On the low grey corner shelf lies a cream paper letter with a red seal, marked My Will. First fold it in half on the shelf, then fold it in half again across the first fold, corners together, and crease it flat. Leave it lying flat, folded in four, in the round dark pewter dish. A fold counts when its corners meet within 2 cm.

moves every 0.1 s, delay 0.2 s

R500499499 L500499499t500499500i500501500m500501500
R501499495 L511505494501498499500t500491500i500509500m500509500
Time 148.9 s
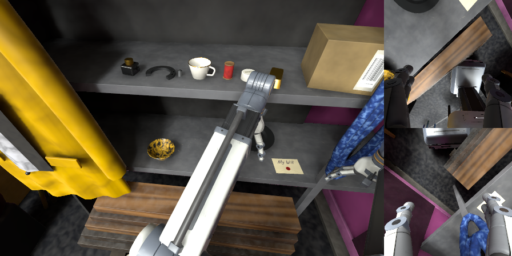C542 R632643330500600500438500578126t500425646i512574647m488574647e617587310 L548628368500600500563500422126t500575645i512426647m488426647e536577349

R503499487 L527516486503495496500t500494502i500503501m500503501
R505498481 L540523482505492494500t500488504i500509503m500509503
R505498479 L545525484506491494500t500498499i500504499m500504499
R505499480 L546524493507490493500t500500498i500502499m500502499
R505499480 L547524504508490492500t500502497i500500498m500500498
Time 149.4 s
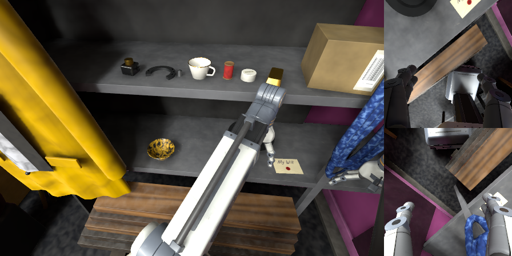C542 R633643326499600500438500578126t500425646i512574647m488574647e618587307 L557634364504600503567500426118t500567648i512432648m488432648e541582343

R506499480 L546523511510490491500t500499499i500501499m500501499
R505499480 L546521515510490491500t500492502i500507501m500507501
R505499480 L544519516511489491500t500499500i500501500m500501500
R505499480 L542518517511489492500t500493501i500505501m500505501
R505499480 L540517519511490492500t500502498i500498499m500498499
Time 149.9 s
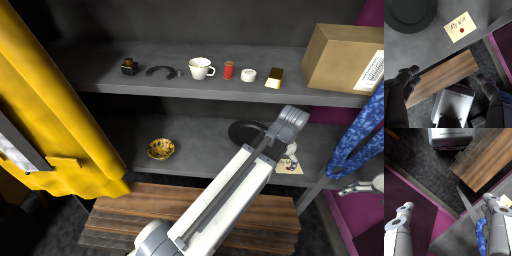C542 R636643315499600500438500578126t500425646i512574647m488574647e620587298 L583647367515597521580500440106t500562647i512439647m488439647e555593338

R505499480 L539515523512490493500t500503499
R506498480 L538512529513491493500t500504499
R506498480 L538509534513491493500
R505499480 L537507537513492493500
R504499480 L535506538514492494500
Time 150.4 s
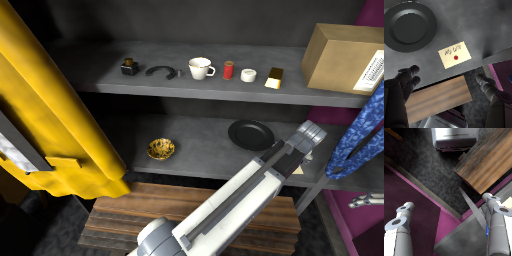C542 R639643306499600500438500578126t500425646i512574647m488574647e621587289 L603655379521588542589500455109t500564645i512437646m488437646e570603338

R503499485 L525504529511494495500
R502498492 L512500515
hold
L499498501
hold
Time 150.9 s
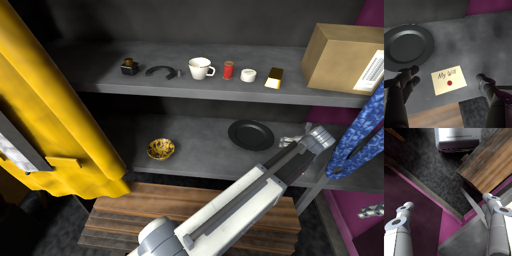C542 R640643299499600500437500578126t500425646i512574647m488574647e622588282 L616657393522579557593500464110t500564645i512437646m488437646e582611343

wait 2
R499498499 L498497499
hold
L498497500
L499498500
hold
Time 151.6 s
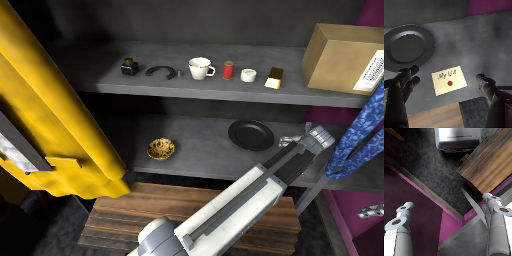C542 R640642299499600500438500578126t500425646i512574647m488574647e623587282 L616657393522579557593500464110t500564645i512437646m488437646e582611343

hold
R499499499 L500499499
R499504499e499506500 L500504499e501505500
R499513499e499514500 L499513499e501514500
R499521500e499522500 L499521500e500522500
R499525500e499525500 L499525500e500525500
R499523500e500524500 L499523500e501524500
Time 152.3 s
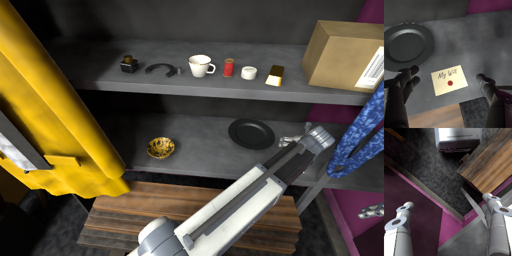C542 R639645297499600500438500579126t500425646i512574647m488574647e621589281 L614660392523579557593500463110t500564645i512437646m488437646e581612342

R499520499e500522500 L499520499e500522500
R499516499e500518500 L499516499e500519499
R500509499e500512500 L500509499e501511500
hold
hold
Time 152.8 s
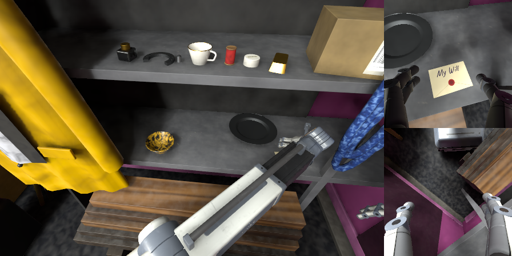C542 R639642299499600500438500579126t500425646i512574647m488574647e621587283 L615657394523579557593500463110t500564645i512437646m488437646e581610344

hold
L499500500
hold
Lt500490501i500500502m500512501
Lm500518502
Lt500491501i500499502m500518502
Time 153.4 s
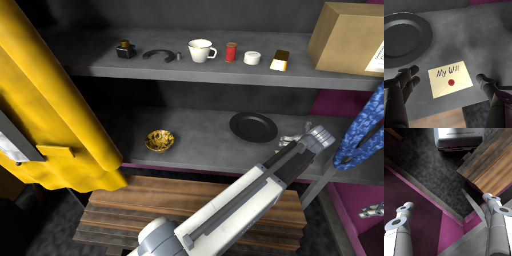C542 R637642299499600500438500579126t500425646i512574647m488574647e619587283 L614657394523579557593500463110t500564645i512437646m488437646e580610344

Lt500493499i500496500m500518500
Lt500494499i500494499m500518499
Lt500494499i500494499m500516499
Lt500497500i500495499m500514499
Lt500499500i500495499m500511499
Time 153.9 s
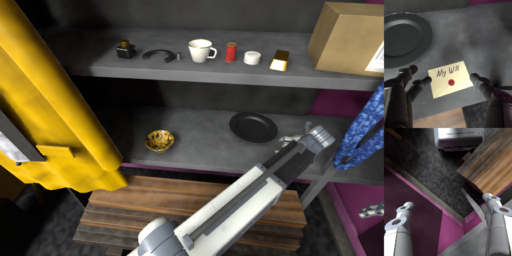C542 R637642299499600500438500579126t500425646i512574647m488574647e619587283 L614657394523579557593500463085t500550646i512433648m488463648e580610344

Lt500501500
hold
hold
hold
L501504501508501500500
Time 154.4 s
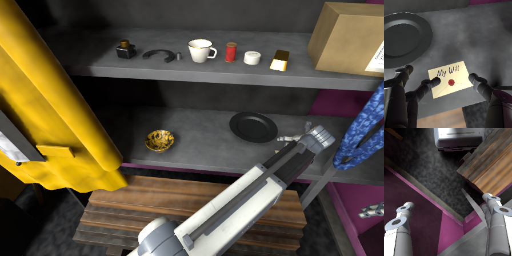C542 R637642299499600500438500579126t500425646i512574647m488574647e619587283 L614657394523579557593500463079t500549646i512426647m488479646e580610344

L503510502515502500500
L504514502519502500500
L504514502519503499500
L503516501520503499500
L502518501519504498500
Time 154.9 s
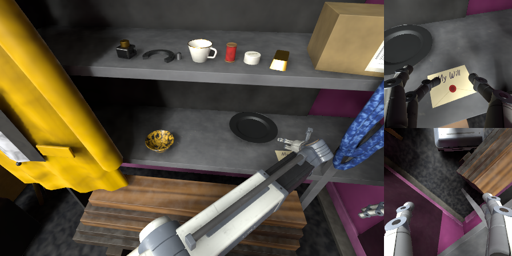C542 R637642299499600500438500579126t500425646i512574647m488574647e619587283 L615660395524569569592506462079t500549646i512426646m488479646e579618339

L501523499518503496500
R499499500 L499526498516503494500
L499524497511502495500
L499517498
L500513499
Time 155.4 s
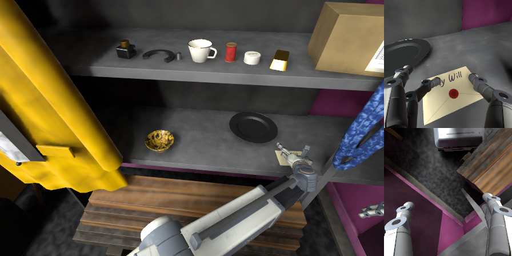C542 R637642299499600500439500579126t500425646i512574647m488574647e619587283 L616671396532541586591513460079t500549646i512426646m488479646e576639331

L500511499
L500507500
L499505500
Lm500501501
Lm500502501
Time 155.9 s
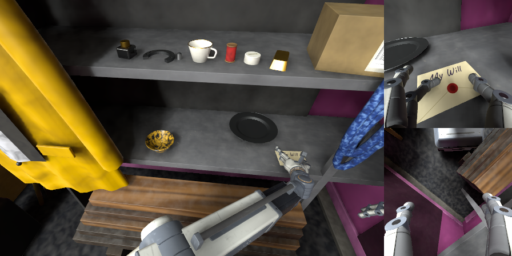C542 R639642300499600500438500578126t500425646i512574647m488574647e622587284 L617676396532538587591513461079t500549645i512426646m488478646e578647330

hold
L498504500499503500500m500502501
L497503500499508500500
R500499500 L496503500498513500500
L495503501498517500500
L494504501499519500500
L494505501499520500500m500500499
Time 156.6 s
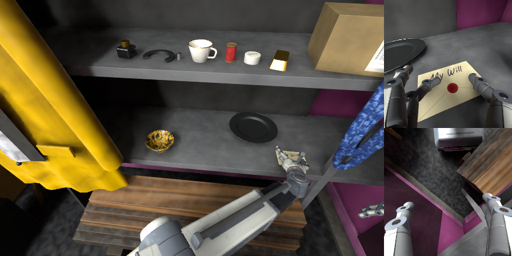C542 R637642298499600500438500578126t500425646i512574647m488574647e620587282 L615676394540538584587514452079t500549645i512426646m488479647e571646330

L495504501499517500500m500499498
L496503501499511500500m500498498
L496503501500507500500t500501500
L497503500500505500500t500502500m500499501
L496503501500505501500m500499503
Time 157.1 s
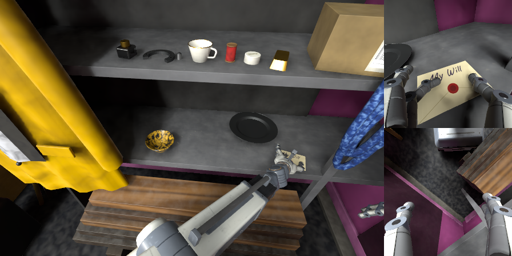C542 R638642298499600500438500578126t500425646i512574647m488574647e620587282 L614676394562538569570513430079t500548645i512426646m488479645e558646336

L497502500499504501500
L497503501499504501500t500501500m500499502
L497503501499505501500t500499500m500497502
L497504502499506501500m500496502
L496505501499508501500m500494502
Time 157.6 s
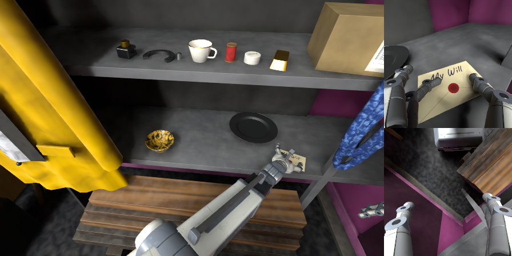C542 R637642298499600500438500578126t500425646i512574647m488574647e620587282 L613676393567538564564513425079t500550646i512426646m488480646e555646338

L497504500499510501500t500498500m500491503
L497504500499510501500t500499500m500488502
L497504501499512500500m500486502
L496504502499515500500t500501500m500486501
L495504502499519500500t500503500
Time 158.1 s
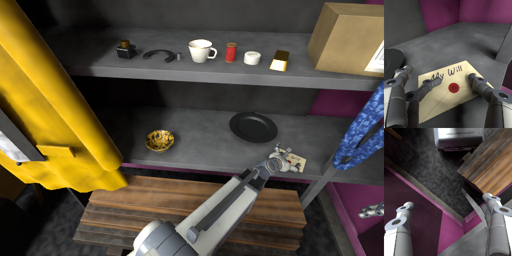C542 R639642300499600500438500578126t500425646i512574647m488574647e622587284 L614676394575539554554514417077t500548645i512426646m488480647e553646344

L495503502500520500500t500504500m500491501
L496503501500520501500t500505500m500498502
L496503501500521501500
L496503501501521501500t500502500m500512499
L497503501501521500500t500502500m500513498
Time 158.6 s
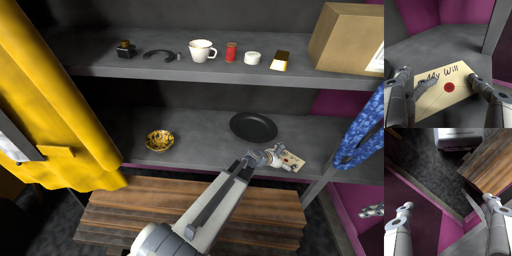C542 R637642298499600500438500578126t500425646i512574647m488574647e620587282 L611676393587538530528513405082t500548646i512426646m488471647e544646355

L497503500500521501500
L497504499500522501500m500510498
L497504498500521501500t500500499
L498504498500521501500
L498504498500521501500
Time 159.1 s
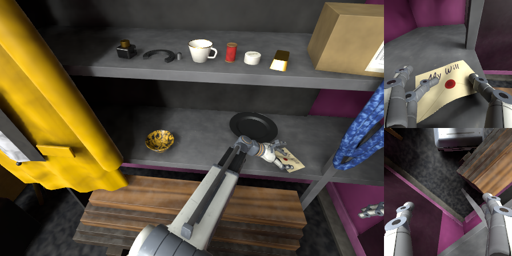C542 R638642298499600500438500578126t500425646i512574647m488574647e620587282 L609676392592538500494514401081t500549646i512426646m488475648e541646372

L498504498500522501500t500501501
L498504498499519500500
Lt500502502
L499501498500505501500t500503501
L500496498t500504500
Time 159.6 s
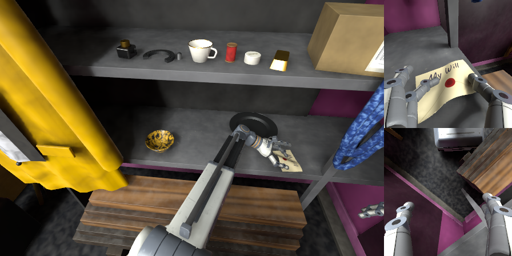C542 R638642298499600500438500578126t500425646i512574647m488574647e620587282 L608676392587538470462514408079t500547646i512426646m488476647e544647388

L499491497499499501500t500505499
L497487495497493500500t500500499m500507499
L494486493495489501500
L493488492494486501500
L493490492494485501500
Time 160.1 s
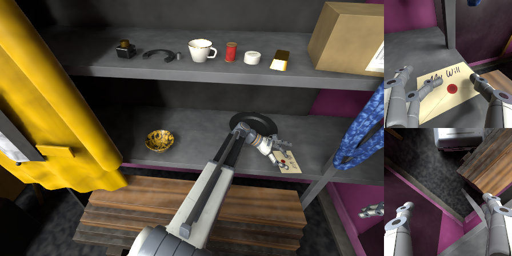C542 R637642299499600500438500579126t500425646i512574647m488574647e619587283 L608674392587539468461512408079t500551646i512426646m488484646e544645389

L493490492494485500500
L494491493495488500500
L497494496497493500500
hold
L500499500
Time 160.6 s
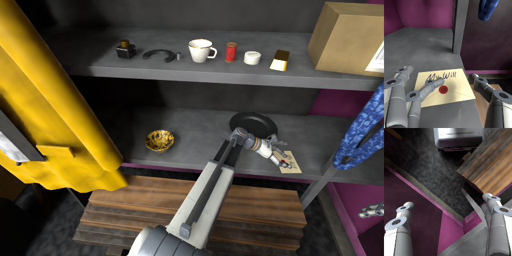C542 R637642299499600500438500579126t500425646i512574647m488574647e619587283 L605669389592538486484501401076t500549645i512426646m488486646e538641376

L499499499
L499499499
hold
L500499499
hold
hold
L500499499
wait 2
Lt500506500
Lt500509500
Lt500509500
